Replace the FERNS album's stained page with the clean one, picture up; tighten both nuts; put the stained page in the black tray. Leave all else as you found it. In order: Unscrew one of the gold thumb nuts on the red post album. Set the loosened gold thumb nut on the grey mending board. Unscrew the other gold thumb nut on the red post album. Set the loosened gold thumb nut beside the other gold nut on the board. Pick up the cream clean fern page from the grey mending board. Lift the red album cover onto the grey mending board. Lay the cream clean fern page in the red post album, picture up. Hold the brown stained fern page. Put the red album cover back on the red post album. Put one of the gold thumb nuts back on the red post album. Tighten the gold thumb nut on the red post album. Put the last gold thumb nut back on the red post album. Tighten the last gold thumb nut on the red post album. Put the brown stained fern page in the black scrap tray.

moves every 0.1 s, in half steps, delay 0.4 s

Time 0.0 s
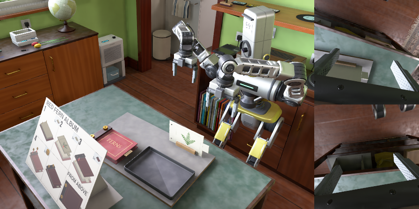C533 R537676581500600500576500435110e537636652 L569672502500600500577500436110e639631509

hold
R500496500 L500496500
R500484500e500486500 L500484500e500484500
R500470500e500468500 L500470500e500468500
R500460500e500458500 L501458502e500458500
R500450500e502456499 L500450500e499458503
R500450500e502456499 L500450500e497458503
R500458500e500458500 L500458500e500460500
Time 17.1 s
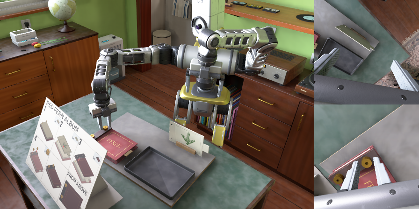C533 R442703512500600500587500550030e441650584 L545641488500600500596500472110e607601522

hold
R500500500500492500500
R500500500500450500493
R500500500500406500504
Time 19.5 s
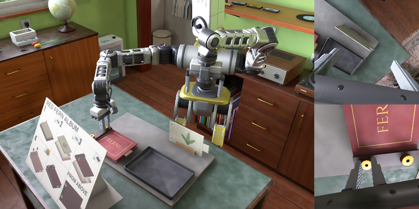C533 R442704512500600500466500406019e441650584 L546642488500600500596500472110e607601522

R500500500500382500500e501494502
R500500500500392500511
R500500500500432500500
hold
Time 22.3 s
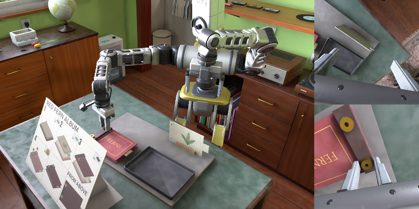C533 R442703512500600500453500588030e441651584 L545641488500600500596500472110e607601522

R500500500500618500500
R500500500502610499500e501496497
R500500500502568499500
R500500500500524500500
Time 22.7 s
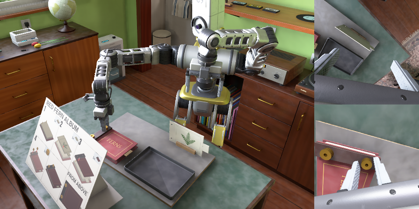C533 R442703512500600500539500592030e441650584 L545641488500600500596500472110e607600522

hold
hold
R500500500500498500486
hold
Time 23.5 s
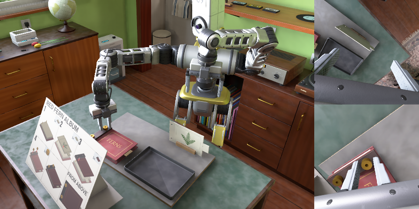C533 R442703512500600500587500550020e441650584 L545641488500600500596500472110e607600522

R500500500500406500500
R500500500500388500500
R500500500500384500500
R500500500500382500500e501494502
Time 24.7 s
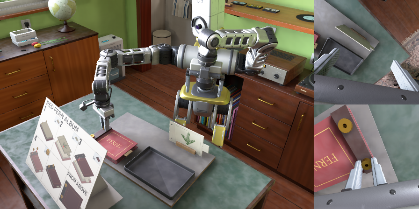C533 R442703512500600500422500563020e441650584 L545641488500600500596500472110e607601522

R500500500500382500500
R500500500500382500500
R500500500500382500500
R500500500500382500500
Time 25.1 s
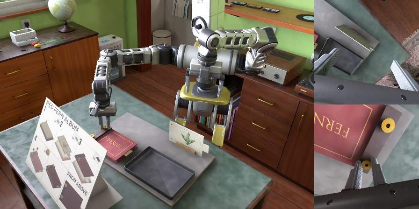C533 R442703512500600500402500479020e441650584 L545641488500600500596500472110e607601522

R498500501500382500500
R498500501500384500500
R498500501500384500500
R500500500500382500500e501496502
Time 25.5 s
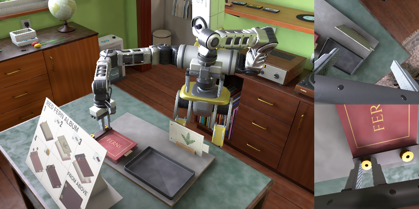C533 R442703512500600500456500410020e441651584 L545641488500600500596500472110e607601522

R500500500500382500500
R500500500500382500500
R500500500500390500510
R500500500500432500500
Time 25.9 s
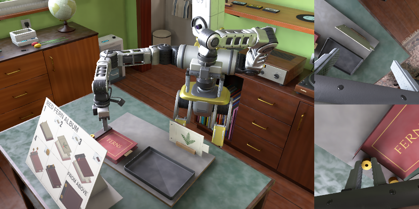C533 R442703512500600500542500409020e441651584 L546641488500600500596500472110e607601522

hold
R499500498500496500500
R499500498500508500500
R500500500500550500500
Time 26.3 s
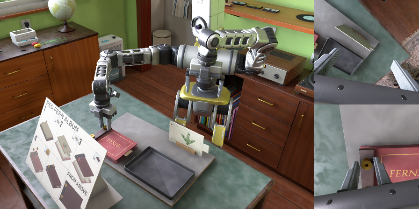C533 R442703512500600500592500461030e441651584 L545641488500600500596500472110e607601522

R500500500500594500500e501492502
R500500500500614500500
R500498500500618500500
R500500500500618500500
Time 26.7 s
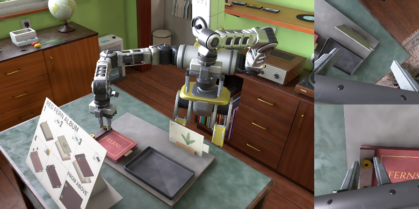C533 R442703512500600500586500448030e441651584 L545641488500600500596500472110e607601522

R500500500500618500500
R501500502500618500500
R501500502500616500500
R500500500500616500500e500496500
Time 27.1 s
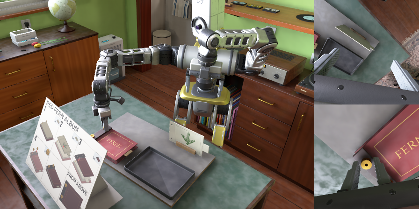C533 R442703512500600500514500401030e441650584 L545641488500600500596500472110e607601522

R500500500500618500500
R500500500500618500500
R500502500500618500500
R499500498500618500500
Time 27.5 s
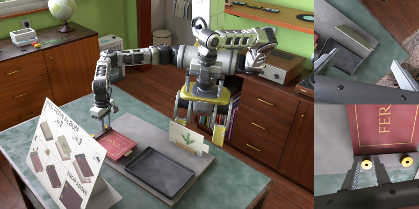C533 R442703512500600500432500427030e441650584 L545641488500600500596500472110e607601522

R500500500500618500500e501494502
R500500500500616500500
R500498500500616500500
R500500500500618500500
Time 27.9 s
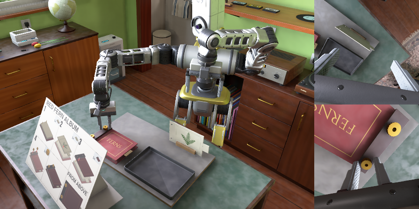C533 R442703512500600500400500508030e441651584 L545641488500600500596500472110e607600522

R500500500500618500500
R500500500500618500500
R500500500500618500500e501492502
R500502500502618499500
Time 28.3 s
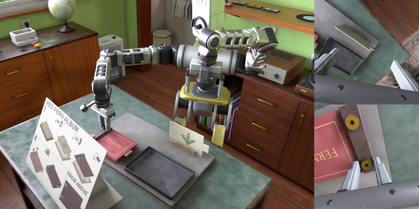C533 R442703512500600500444500583030e441650584 L545641488500600500596500472110e607601522

R500500500500616500500
R500500500500616500500
R500500500500610500486
R500500500500568500500
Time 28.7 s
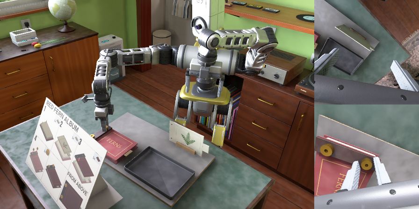C533 R442703512500600500530500596030e441649584 L545641488500600500596500472110e607601522

R500500500500524500500
hold
R500500500500492500500
R500500500500448500500
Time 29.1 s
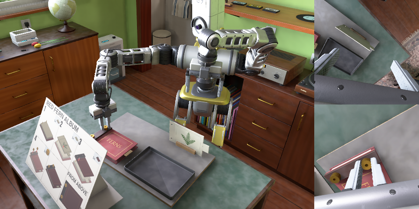C533 R442703512500600500586500551020e441650584 L545641488500600500596500472110e607601522

R500500500500404500500
R500500500500386500500
R500500500500384500500e501492502
R500500500500384500500
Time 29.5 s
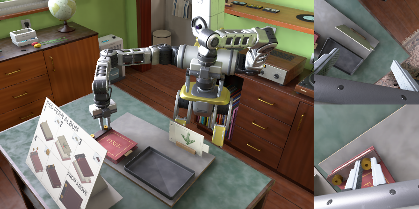C533 R442703512500600500577500563019e441650584 L545641488500600500596500472110e607601522

R500500500500382500500
R500500500500382500500
R500500500500382500500
R500500500500382500500
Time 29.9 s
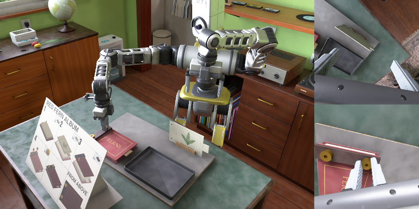C533 R442703512500600500501500600019e441649584 L545642488500600500596500472110e607601522

R500500500500384500500
R500500500500384500500
R500500500500382500500e501492502
R500500500500382500500
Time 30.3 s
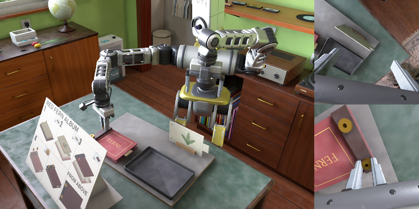C533 R442703512500600500422500563019e441650584 L545641488500600500596500472110e607601522

R500500500500382500500
R500500500500382500500
R500500500500382500500
R500500500500382500500
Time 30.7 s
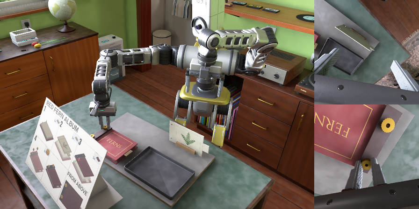C533 R442703512500600500402500479019e441650584 L545641488500600500596500472110e607601522

R500500500500382500500
R500500500500384500500
R500500500500384500500e500498500
R500500500500382500500
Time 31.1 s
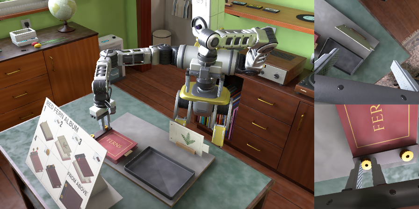C533 R442703512500600500456500410019e441650584 L545641488500600500596500472110e607601522

R500500500500382500500
R500500500500382500500
R500500500500390500500
R500500500500432500500
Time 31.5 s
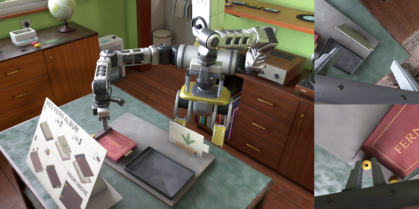C533 R442703512500600500542500409019e441651584 L545641488500600500596500472110e607600522

hold
R500500500500496500500
hold
hold
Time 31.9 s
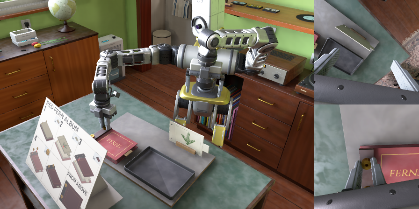C533 R442703512500600500592500461019e441651584 L545641488500600500596500472110e607600522

R500500500500502500511
hold
hold
hold
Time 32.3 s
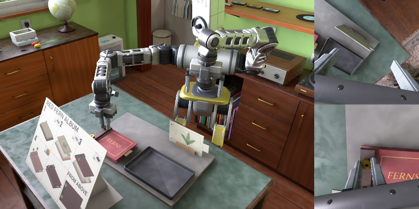C533 R442703512500600500593500463019e441651584 L545641488500600500596500472110e607600522

R500500500500508500500
R500500500500548500500e501494502
R500500500500594500500
R500500500500614500500
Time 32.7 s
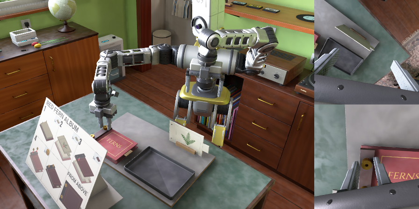C533 R442703512500600500593500462030e441651584 L545641488500600500596500472110e607600522

R500500500500616500500
R500500500500618500500
R500500500500618500500e501494502
R500500500500618500500
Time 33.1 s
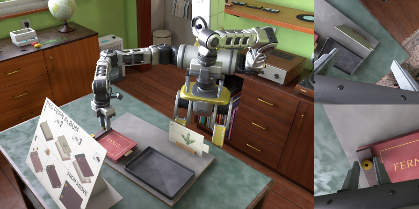C533 R442703512500600500556500417030e441651584 L545641488500600500596500472110e607601522

R500498500500618500500
R500500500500616500500
R500500500500616500500
R500500500500618500500
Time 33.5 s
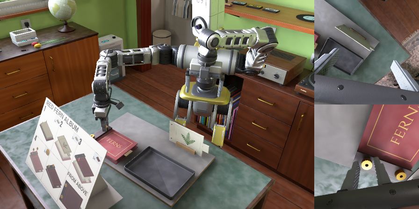C533 R442703512500600500470500405030e441650584 L545641488500600500596500472110e607601522

R500500500500618500500e501492502
R500500500500618500500
R500500500500618500500
R500502500500616500500
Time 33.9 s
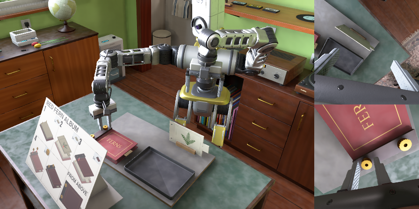C533 R442703512500600500407500464030e441651584 L545641488500600500596500472110e607601522

R500500500501616502500
R500500500501618502500
R500500500500618500500
R500500500500618500500
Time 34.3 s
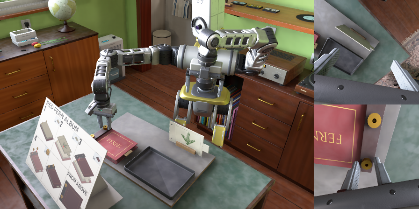C533 R442703512500600500413500550030e441650584 L545641488500600500596500472110e607601523

R500500500500618500500e500496500
R500500500500616500500
R500500500500616500500
R500500500500618500500
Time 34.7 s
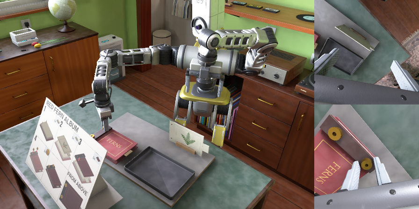C533 R442703512500600500485500599030e441650584 L545641488500600500596500472110e607601523

R500500500500610500486e501494502
R500500500500568500500
R500498500500524500500
hold
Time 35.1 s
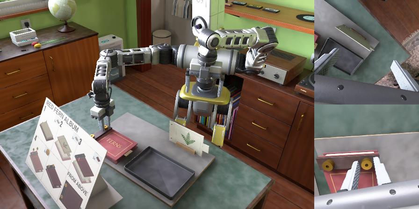C533 R442703512500600500568500574030e441650584 L545642488500600500596500472110e607600522

R500498500500490500500
R500498500500450500500
R500498500500406500500
R500498500500386500500
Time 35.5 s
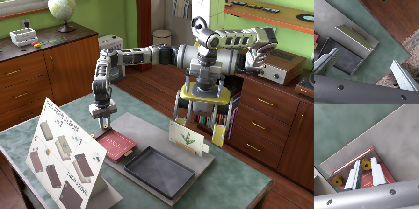C533 R442703512500600500587500549020e441649584 L545641488500600500596500472110e607601522

R500498500500384500500
R500498500500382500500
R500498500500382500500e500498500
R500498500500382500500
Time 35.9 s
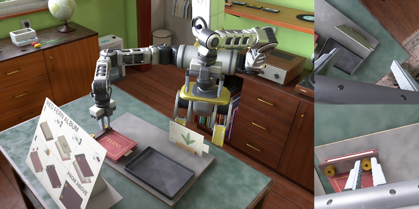C533 R442703512500600500544500590020e441650584 L545641488500600500596500472110e607601522

R500498500500382500500
R500498500500382500500
R500498500500384500500
R500498500500384500500e501494502
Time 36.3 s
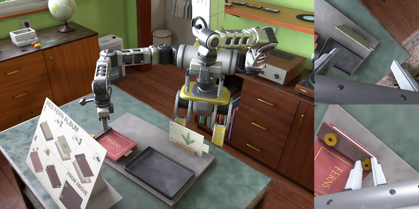C533 R442703512500600500457500590020e441650584 L545641488500600500596500472110e607600522

R500498500500382500500
R500498500500382500500
R500498500500382500500
R501498502500382500500
